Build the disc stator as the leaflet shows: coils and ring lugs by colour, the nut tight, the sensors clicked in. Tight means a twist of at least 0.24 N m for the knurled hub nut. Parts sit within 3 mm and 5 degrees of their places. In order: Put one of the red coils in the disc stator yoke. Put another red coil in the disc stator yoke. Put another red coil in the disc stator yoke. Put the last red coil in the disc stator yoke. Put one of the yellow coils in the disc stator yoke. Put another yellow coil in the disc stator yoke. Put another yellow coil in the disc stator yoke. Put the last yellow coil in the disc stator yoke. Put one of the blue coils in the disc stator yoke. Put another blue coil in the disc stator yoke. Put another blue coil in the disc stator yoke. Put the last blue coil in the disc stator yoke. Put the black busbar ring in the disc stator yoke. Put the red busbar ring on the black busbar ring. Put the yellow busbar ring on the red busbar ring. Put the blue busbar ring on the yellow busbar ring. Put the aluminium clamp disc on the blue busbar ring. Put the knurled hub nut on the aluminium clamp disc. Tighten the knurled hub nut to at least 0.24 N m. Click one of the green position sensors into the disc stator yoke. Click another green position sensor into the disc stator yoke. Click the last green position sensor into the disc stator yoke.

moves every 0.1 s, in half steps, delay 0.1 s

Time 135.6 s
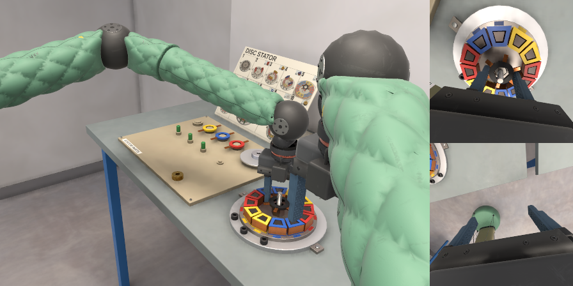C526 R538582345500600500557500418110e512563227 L541635441500600500591500458051e432553501

hold
L496498500
L496502500
L496506500e513510489
L496508500
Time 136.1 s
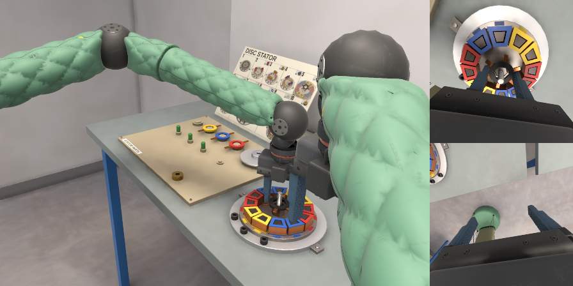C526 R538582345500600500557500418110e512563227 L541636441500600500591500458051e432554501

L498506500
L498506502
L498510500
L498514500
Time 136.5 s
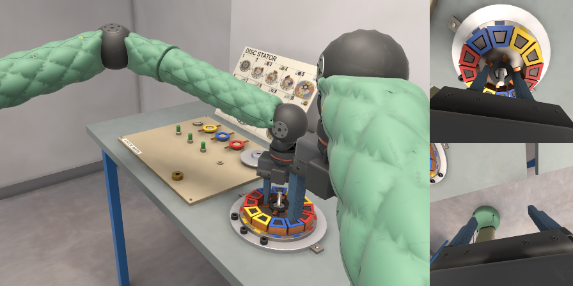C526 R537582345500600500557500418110e512563227 L541638441500600500591500458051e432554501

L498510500
L498506500
L498506500
L498506500
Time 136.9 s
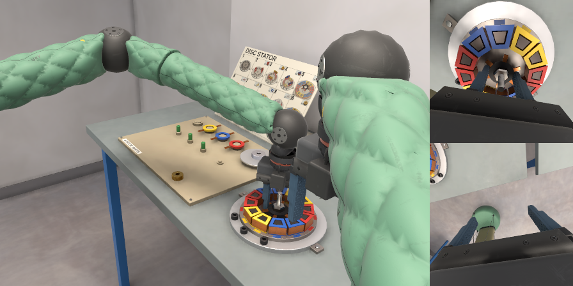C526 R538582345500600500557500418110e512563227 L541641441500600500591500458051e432556501

L498506500
L498506500
L498504500
L498502500
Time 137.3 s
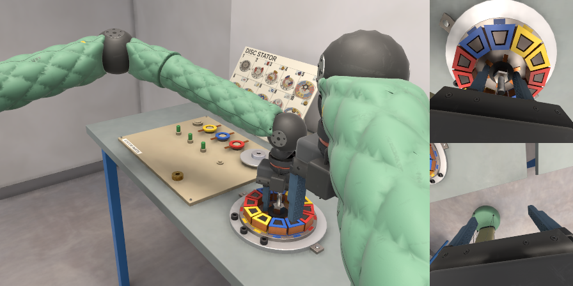C526 R538582345500600500557500418110e512563227 L541642441500600500591500458051e433557501

hold
hold
L498498500
hold
hold
hold
L496496500
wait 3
L498496500500500500510
L498496500500500500509
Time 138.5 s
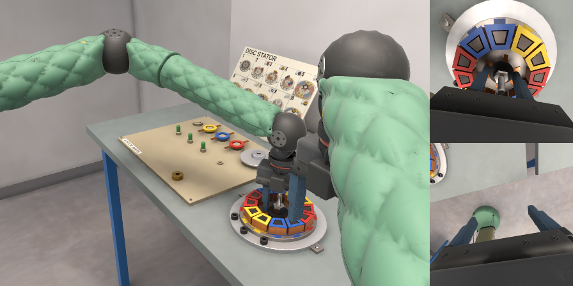C526 R538582345500600500557500418110e512563227 L541642441500600500591500458051e433557501

hold
hold
L498494502
L498482502
